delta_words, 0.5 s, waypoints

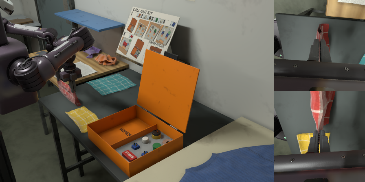R -407 762 1557, -1 100 0, 81 1 59, 2. L -528 762 1725, 0 100 0, 81 0 59, 3. Base. Camera 1646, -2 45 89, 100 6 0

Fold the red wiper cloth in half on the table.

R left 25 down 29 near 19 close 2 L left 25 down 29 near 19 tipaway 0 open 2 B500500500
